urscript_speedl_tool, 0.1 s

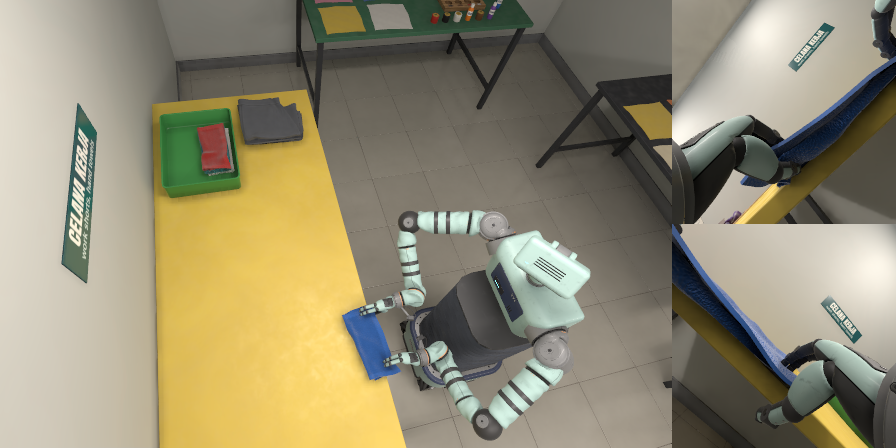R 265 1536 472, -62 77 -15, -75 -64 -18, 61, tips 13 3 104, 18 76 106, 4 76 105. L 327 1514 279, -80 57 -19, 56 82 13, 6, tips 13 -28 105, 18 -47 106, 4 -47 106. Base. Camera 1532, 8 87 49, 100 -9 0

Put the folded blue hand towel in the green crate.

speedl(in_tool([0.002, -0.017, -0.013, 0.00, 0.00, 0.00]), a=5) # right
rq_move(67) # right
set_thumb([0.000, 0.000, 0.000]) # right
set_index([0.000, 0.000, 0.000]) # right
set_middle([0.000, 0.000, 0.000]) # right
speedl(in_tool([0.000, 0.000, 0.000, 0.00, 0.00, 0.00]), a=5) # left
rq_move(253) # left
set_thumb([0.000, 0.000, 0.000]) # left
set_index([0.000, 0.000, 0.000]) # left
set_middle([0.000, 0.000, 0.000]) # left
set_base([0.000, 0.000, 0.00])
